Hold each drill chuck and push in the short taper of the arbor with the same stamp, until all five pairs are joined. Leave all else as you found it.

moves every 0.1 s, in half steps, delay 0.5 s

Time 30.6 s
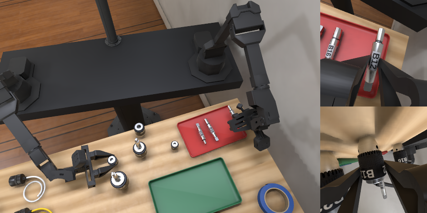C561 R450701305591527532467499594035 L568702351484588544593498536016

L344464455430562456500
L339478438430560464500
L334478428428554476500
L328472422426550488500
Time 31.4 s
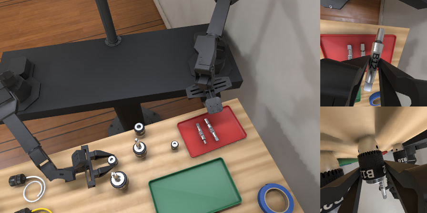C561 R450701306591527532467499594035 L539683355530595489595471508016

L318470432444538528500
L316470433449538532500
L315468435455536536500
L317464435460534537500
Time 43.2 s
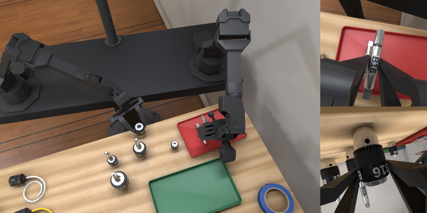C561 R470702331554535424582497557042 L536701338480590537597514519016

R477420475490476486500 L375430484414552562500
R481426481490476486500 L372428491410548557500
R487432487489480488500 L367424502405544551500
R494440492491484489500 L363422512403542546500
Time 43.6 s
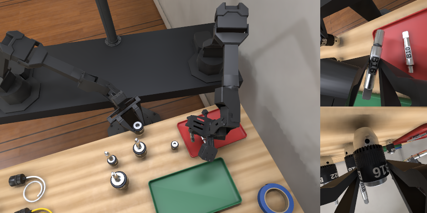C561 R469699331560533428578496563042 L520696333454587520584549477016

R498456493492490491500 L358420521400538541500
R503472492494494494500 L356422528402536535500
R503470491 L355432530418532526500
R504470489494500492500 L360446529439526520500
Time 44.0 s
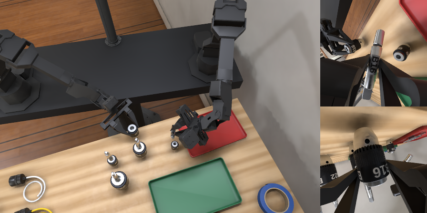C561 R465699328570532436569495572042 L501690330431572502552551431016

R503478492496500494500 L387464522464518513500
R504484495497500495500 L420480512
R504482495 L454490498
L476488490
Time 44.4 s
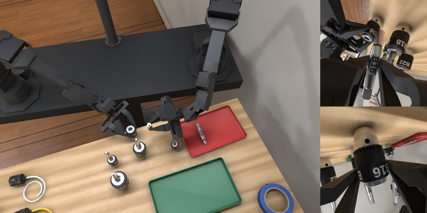C561 R464700328573532440564496576042 L479683333416553487523513404016

L487484489
R503482497499502497500
hold
hold
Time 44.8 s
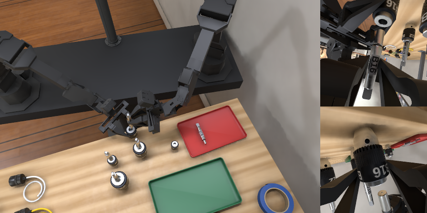C561 R464701329574532440564496577042 L463682338413547487513496401016

L489478494495500503500
L490482492494500498500
L489486494496500494500
L489486494496500494500
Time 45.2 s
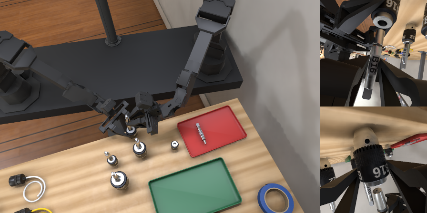C561 R464701329574531440564496577042 L462683338413547486513496401016

L490492499497500497500
L493496502498502499500
L493498502
L495500503
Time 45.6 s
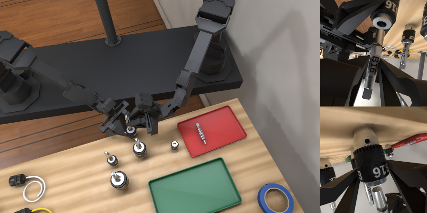C561 R464701329573532440564496577042 L462684337413548486514496401016

L495500503
L495502503
L496506501
L496508501
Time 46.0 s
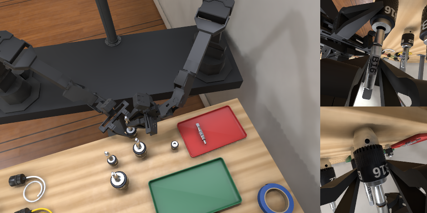C561 R464701329573532440564496577042 L461685338415551486513495401016

L496504501
hold
hold
hold
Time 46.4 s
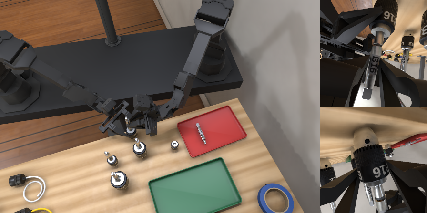C561 R464701329573532440564496576042 L461688338415551487513495401016

R505476497497500495500 L498498499
R505472497498500493500 L500512500499500502500
R505478497497500495500 L507530504501500496500
R503488499499500497500 L511546510505500491500
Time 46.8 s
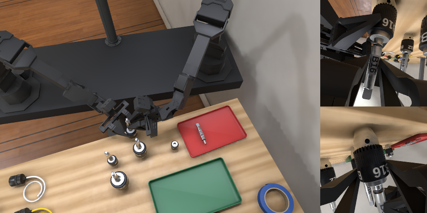C561 R464701329573532440564496576042 L461690338415551487513495401016

L516562516507500485500
R503490499 L521580520510502482500
L522584522
L521576520
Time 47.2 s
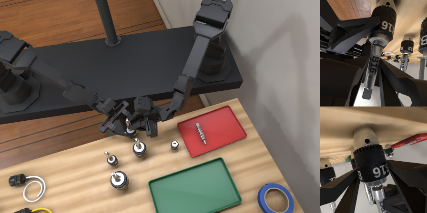C561 R464701329573532440564496577042 L462692338415551487512495401016

L511540510505502491500
L502498501500500500500
L496464494494500506500
L490438491490500511500
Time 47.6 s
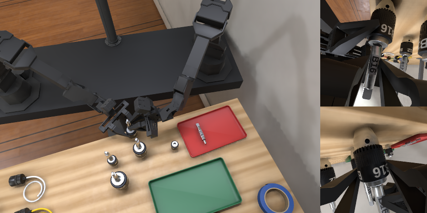C561 R464701329573531440564497577042 L462692338415551486513495401016

L489432488488500511500
hold
hold
R504476499497500495500 L492452491491500508500
R507466498496500492524 L496468494494500504522
R507462498 L496472494
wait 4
R506460500 L497472495
R498450506497500491500 L508464496
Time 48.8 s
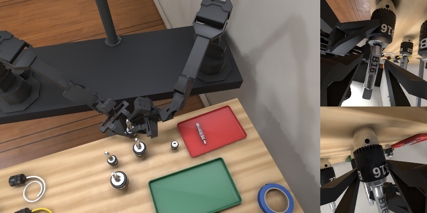C561 R464701329573531440564497577042 L462692338415551486513495401038

R486436518 L522454499
R466418539494500492500 L548442495492500504500
R456402563495500496500 L574438487491502501500
R479404588493502502500 L601456468485520495500
R515418602495508509488 L619480451484544486516
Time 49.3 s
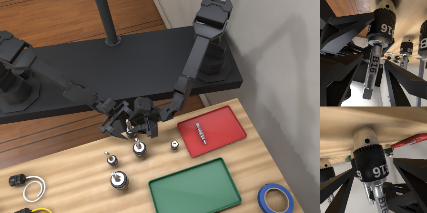C561 R464701329573531440564497577066 L462692338415551486513495401038

R556456599501512517500 L630496438480564479500
R589484582512516521500 L634514433483576469500
R610508551522516522500 L635522435487582462500
R615518521534516520500 L630522438491580457500
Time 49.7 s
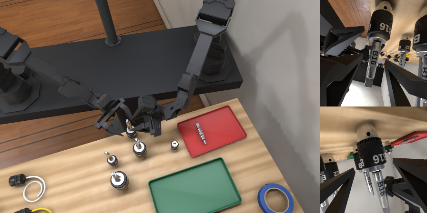C561 R459696332573531439565498576066 L467689338415551487511494401038

R616508492537514508500 L621520441493566458500
R611498471538510500500 L607514445495548465500
R591490461530508493500 L582508456496528475500
R568482455518506489500 L558500464496512486500
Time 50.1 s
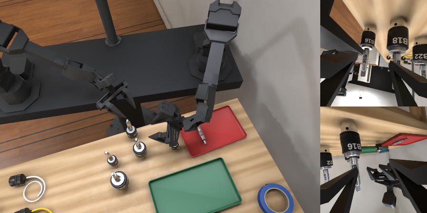C561 R463691347566538435567509573054 L486690331420560507482487403054

R542476468508506488500 L535492476
R527472483
hold
L503484491
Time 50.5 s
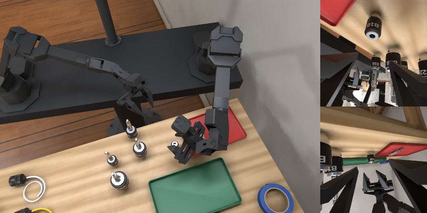C561 R481697350556557440570506571054 L505695323443575533444494417054

L501486492
L497494497
L491504503497502501500
L483522513
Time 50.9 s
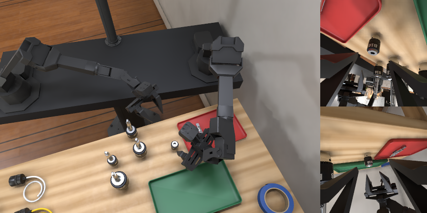C561 R488699344555560443573498568054 L512698319450579536439499420054

L474536521
L462546525
L457548528
L458538524
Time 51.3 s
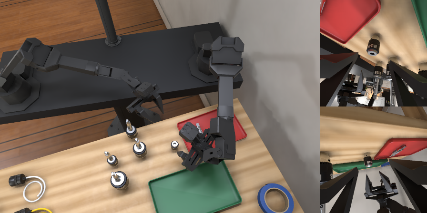C561 R488699344555560443573498568054 L512698319450579536439498420054

L466526520
L475512513
L483502507
L487494502
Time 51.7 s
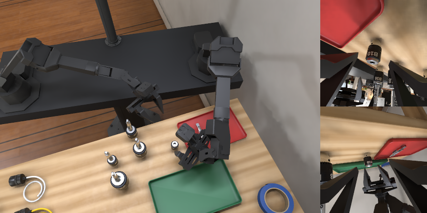C561 R488699344555560443573498568054 L509705322451579537439499421054

hold
hold
L492488499497502503460
L494488500497502503460
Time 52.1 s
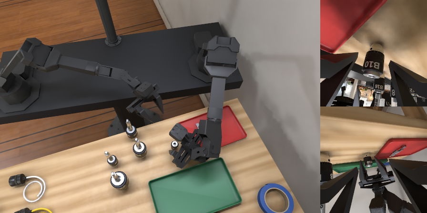C561 R488699344555560443573498568054 L505712325451579537439499421054

L494488500497502501460
L494488500497502501471
hold
hold
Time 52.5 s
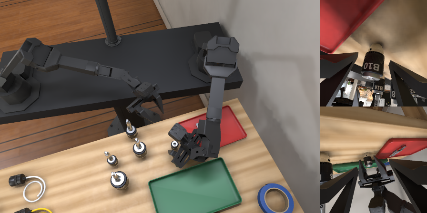C561 R488699344555560443573498568054 L504712325451579537439499421054

L492472493495500503500
L489454490491500503500
L489446488488500504500
L489438490
L482434509490500505500
L472436535492500504500
L462448563
L453458579492502504500
L448470586
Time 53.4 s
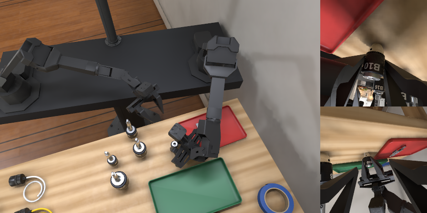C561 R488699344555560443573498568054 L504712326451579537439499421029

L450480582
L460490565494502504500
L472498541
L482504522497500503500
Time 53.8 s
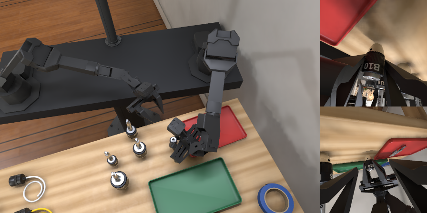C561 R488699344555560443573498568054 L503708330450579536439498421029

L491508510497500503500
L492504504499500504500
L495502503
L495498503499500502500
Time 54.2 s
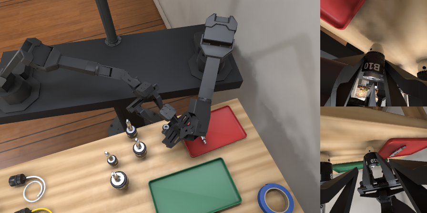C561 R488699344555560443573498568054 L496709343451579537438498421029

L496496501
hold
hold
L495488496497500501500
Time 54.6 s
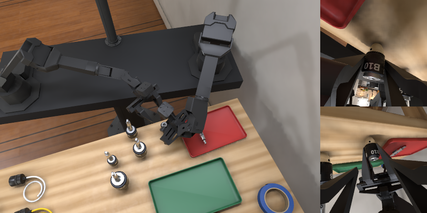C561 R489699344555560443573498568054 L495712346451579537438498421029

L496482492495500503525
L496480492
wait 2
L497478491
L506462483492500504500
L518444472489498503500
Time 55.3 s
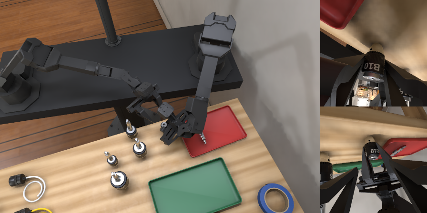C561 R489699344555560443573498568054 L494712346450579537438498421042

L540418454478498495500
L561400442463498486500
L571412450443508469500
L575434466426518450484
L576456479415530438500
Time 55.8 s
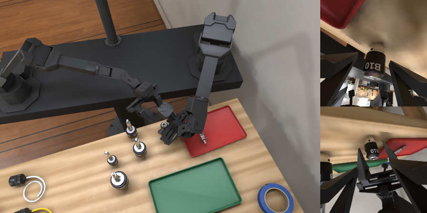C561 R489699344555560443573498568054 L495712347451578538438499422054

L575470489413540433500
L577474490412550435500
L582474487415556438500
L582476487421560445500
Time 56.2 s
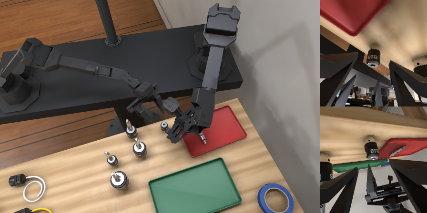C561 R489699344555560443573498568054 L504702340460589524436492423054

L578480488432560452500
L570486493451544465500
L558490496468526477500
L541488497
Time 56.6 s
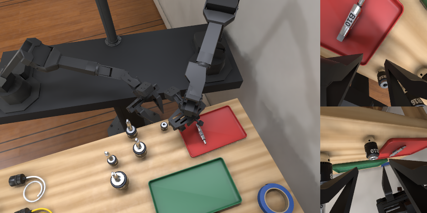C561 R489699344555560443573498568054 L517701339497599485418489444038

L527486494
hold
hold
R514472490497500491500 L499500497497502501500
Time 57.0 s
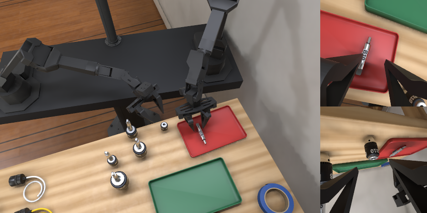C561 R489699344555560443573498568054 L529700338512587453404498472038

R521478482494500487500 L494516500
R532492466485500480500 L493540502500504500500
R541504452480500477500 L491560503500506500500
R540508448482500479500 L491562503
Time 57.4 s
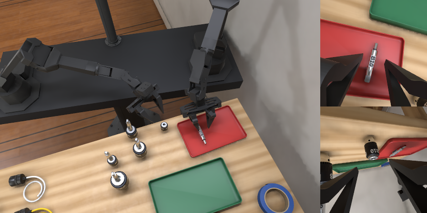C561 R489699344555560443573498568054 L533701338514585450403501475038

R537506453 L491552501500506500500
R528492465 L493536502
R522482478 L496522501
hold
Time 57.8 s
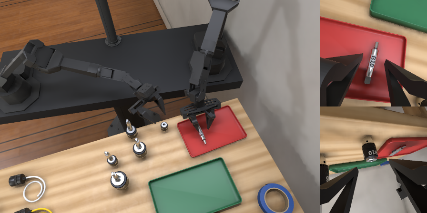C561 R491701343558556441573497568054 L533704338514585450403501475038

hold
R509466490
R509466490498500493460 L496498499499502502462
R507466492498500493460
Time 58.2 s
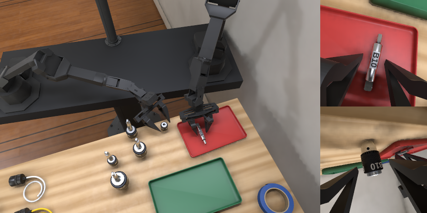C561 R495707337560550438573498569054 L532713338513586450403501477038

R507466492498500493464
R507466492
R507464492 L496494499
R508458494 L494474492495500503500
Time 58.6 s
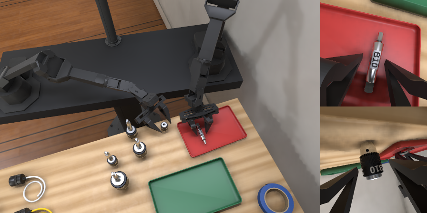C561 R496708337561550438573498569051 L532714338513585450403501477033

R508452496 L492450485491500501500
R508450496 L493424483
L490404480
L489406482
R509450497497500491500 L492420487
